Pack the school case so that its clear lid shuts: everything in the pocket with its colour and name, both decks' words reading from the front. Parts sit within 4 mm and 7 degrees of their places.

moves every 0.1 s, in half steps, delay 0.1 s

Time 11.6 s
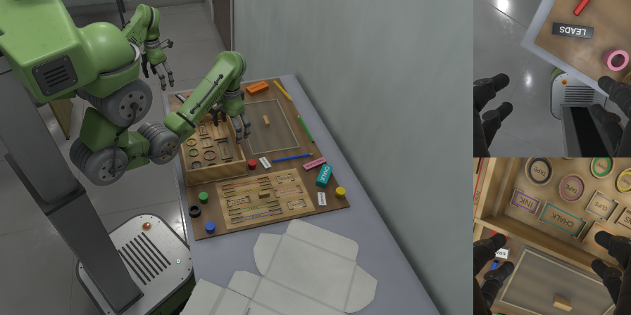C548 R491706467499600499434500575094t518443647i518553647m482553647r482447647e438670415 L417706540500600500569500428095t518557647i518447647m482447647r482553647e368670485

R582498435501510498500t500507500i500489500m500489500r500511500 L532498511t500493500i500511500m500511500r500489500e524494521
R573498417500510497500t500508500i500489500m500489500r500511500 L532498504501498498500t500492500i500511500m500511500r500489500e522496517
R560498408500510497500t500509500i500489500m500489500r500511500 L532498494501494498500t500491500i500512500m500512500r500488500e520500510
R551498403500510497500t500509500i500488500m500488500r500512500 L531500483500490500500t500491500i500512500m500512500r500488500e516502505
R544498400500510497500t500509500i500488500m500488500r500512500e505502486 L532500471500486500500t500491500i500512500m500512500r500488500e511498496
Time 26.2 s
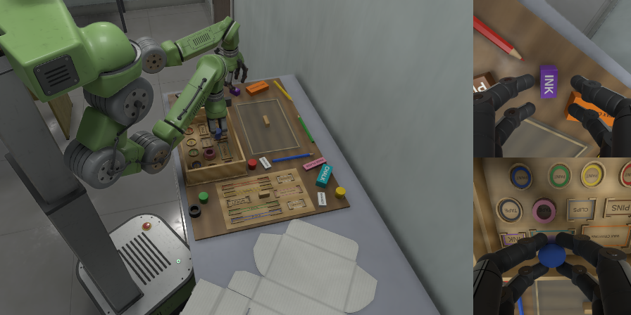C548 R473709466501600500476500597008t518488646i518512646m482512645r482488646e432674410 L492721555509599510567486573039t519527647i518473647m482473647r482527647e419661510

R427532427t500501500i500499500m500499500r500501500e445514418
R443544436t500503499i500496499m500496499r500504499
R458552453t500505498i500493498m500494498r500507498
R475544473t500503498i500495498m500495498r500505498
R490532490t500501499i500497499m500498499r500502499
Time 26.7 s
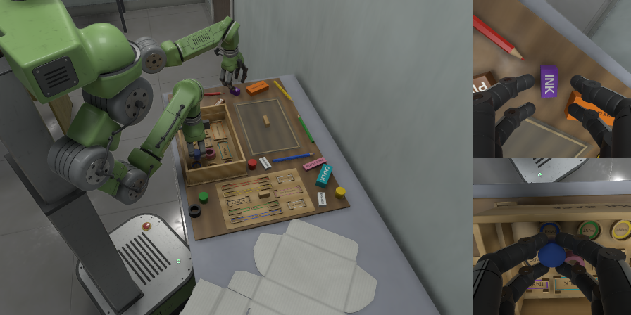C548 R458719451500600501476499597006t519489646i518511646m482511646r482489646e418680390 L492721555509599510567486573039t519527647i518473647m482473647r482527647e419661510

R497516498i500499500m500499500r500501500
Ri500498499r500502499 L498498499
Rt499504499i500495498m500496498r500505498
Rm500495498
hold
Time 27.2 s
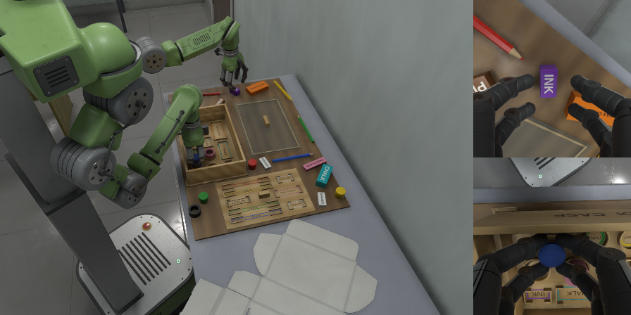C548 R457722450500600500476500597006t519489646i518511646m482511645r482489646e417683388 L492721555509599510567486573039t519527647i518473647m482473647r482527647e419661510

Rt500503499
R500504500t500501499i500497499m500498499r500502499 L497506500t500498499i500502499m500502499r500497499
R499510502502500497500i500498500m500499500 L496518499t500494499i500508499m500507499r500492498
R497516500i500499500r500501500 L496528499t500499500i500501500m500501500r500498500
R498520499500502497500t500503499i500496498m500497499r500504499 L496534499t500496499i500506499m500505499r500494499
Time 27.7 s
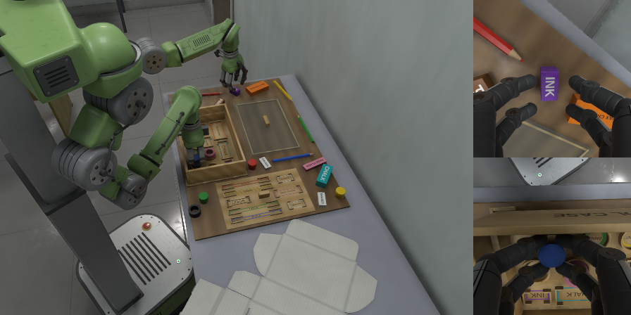C548 R457724451501600501476499597007t519488646i518511646m482511646r482489645e417684388 L491724555509599510567486573031t519524646i518477646m482476646r482523646e419661510

R498518499t500504499i500493497m500494498r500506498 L497530500t500501501i500498501m500498501r500503501
R497512500 L498520499
R497506500i501495498 L498508499m500498501
Rt499502499i501496498m501497498r501504498
Rt499501499i501498499m501499499r501502499 L497500500i500499500
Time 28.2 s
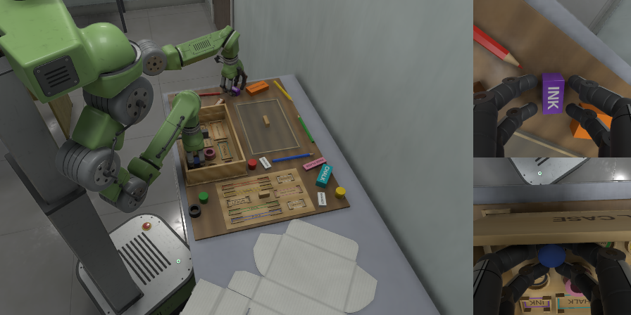C548 R457728451502600501477500597006t519489646i518511645m482510646r482489646e417686387 L491730555509599510567486573033t519525647i518476647m482475647r482525647e419663510

Rt499500500i501499500m501500500r501501500
Rt500502499i501497499m501498499r501502499
Rt500501500i500499500m500499500r500501500 Lt500494500i500506500m500505500r500495500
Rt500501500i500499500r500501500
Rt500499500i500501500m500501500r500499500 Lt500494500m500505500r500495500
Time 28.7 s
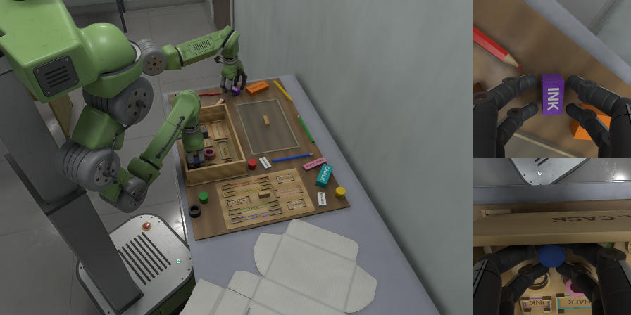C548 R457728451502600501477500597007t519488646i518511646m482512646r482488646e417686387 L491730555509599510567486573026t519520647i518479647m482478647r482522647e419663510

Rt500498500i500502500m500502500r500498500 Lt500494500i500506500m500505500r500495500
Rt500497500i500503500m500503500r500497500 Lt500494500i500506500m500505500r500495500
R498500499t500496500i500503500m500503500r500497500 Lt500499500i500501500m500505500r500495500
Rt500492500i500509500m500508500r500492500 Lt500496498i500506498m500504499r500496499
Rm500507501r500492501 Lt500492496i500512495m500509496r500491496
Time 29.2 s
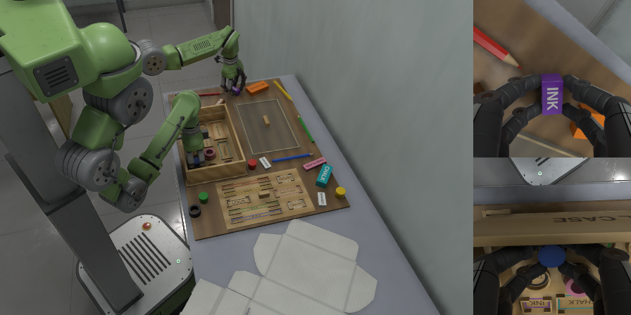C548 R457728450502600501477500597017t519483646i518516646m482515646r482484646e417686387 L491730555509599510567486573021t519518648i518481648m482482647r482518647e419663510

Rt500495501i500506501m500506501 Lt500487495i500517493m500515494r500486494
L498498499i500518493m500516494r500485494
R498492499 Lm500515494
R498482499m500501500 Lr500486495
R504464505500496500500
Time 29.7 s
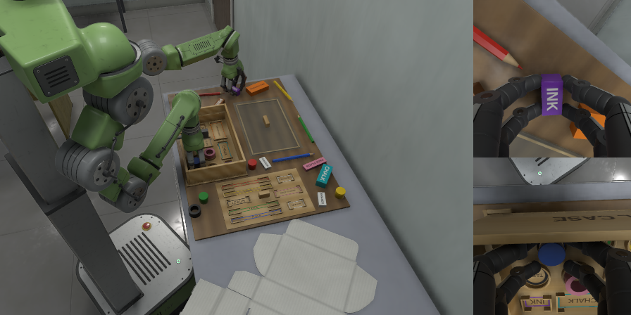C548 R458726450502600501477500597028t519478647i518522647m482521647r482478647e417686387 L491730555509599510567486573018t519516647i518482647m482483646r482517646e419663510

R509442514500492500500
R524434531500488500500 L498492499
R540436553500484500500 L498482499
R555446570500482500500 L498466493501502498500
R563458578500478500500 L496446482501504498500
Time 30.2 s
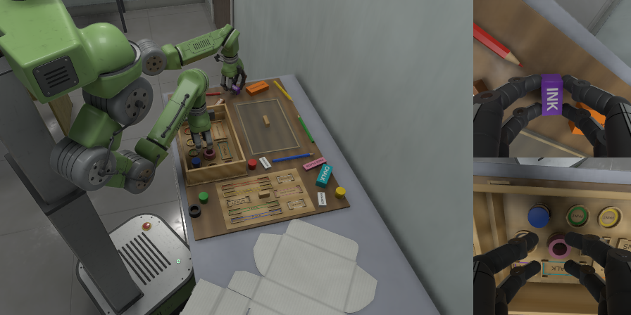C548 R464712459501600501467500594028t519478647i518522647m482522647r482478647e422678396 L491728555510599510567486573018t519516647i518482647m482483646r482517646e419663510

R571468572501476498500 L495438461500506500500
R578476559503476500500 L494438435500510500500
R587484531503474500500 L493446414501512498500
R595486494501472498500 L492458401503514500500
R596490463501472498500 L493470394503516500500
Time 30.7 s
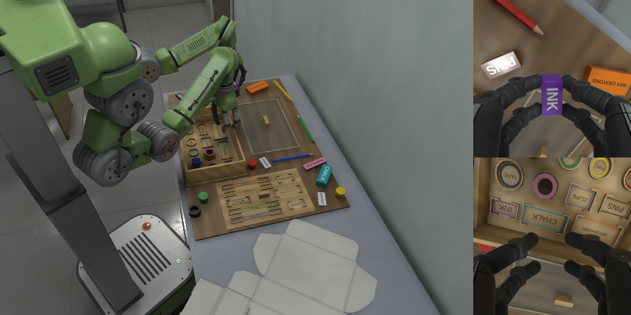C548 R486705474500600501446500584028t519478647i518522647m482522647r482478647e438669417 L490713540513599511572483567018t519516647i518482647m482483646r482517646e414666502

R591494443501470498500 L494478390501518498500
R584498429501468498500e530498493 L492484388501518498500
R576498420500468497500e527506488 L491488390501518498500
R570500415500470497500e527502485 L491492390502518497500
R567500412500468497500e528500486 L491494390501520496500
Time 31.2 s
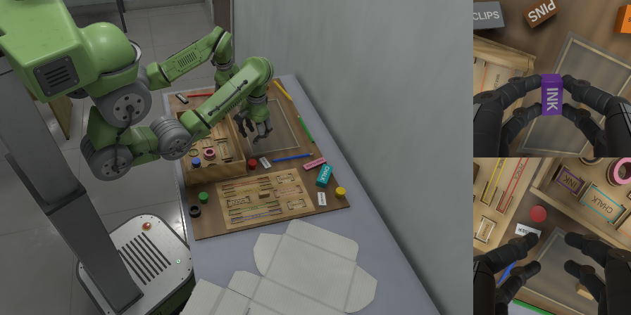C548 R511704454499600501423499564028t519478647i518522647m482522647r482478647e448666416 L489708508517598512583479552018t519516647i518482647m482483646r482517646e406672485

R565500411500468497500 L491496390500520497500
R564500413498468499500 L492500391500518497500
R564498413498470499500 L491498393501518496500
R564498413498470499500 L491500393502518497500
R564498413498470499500 L491500393501516496500
